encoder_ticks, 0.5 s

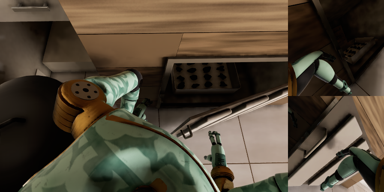R joints 82 14 3 123 -38 90 -28, 295 -116 383, 31 21 -93, 80 47 37, 81, tips 13 -10 103, 18 89 104, 3 90 105. L joints 49 12 17 98 -6 103 16, 250 163 288, 39 -22 -89, -83 -50 -24, 81, tips 13 10 103, 18 -89 104, 3 -89 105. Torso joints 302. Camera 94 39 1017, 26 25 -93, 69 -72 0
2975,2212,2080,3451,1618,3074,1730,81,13,-10,103,18,89,104,3,90,105,2603,2182,2239,3165,1976,3215,2225,81,13,10,103,18,-89,104,3,-89,105,302

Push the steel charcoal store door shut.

2981,2100,2194,3331,1719,2970,1715,81,13,-10,103,18,89,104,3,90,105,2547,2171,2302,3082,1979,3242,2288,81,13,10,103,18,-89,104,3,-89,105,302
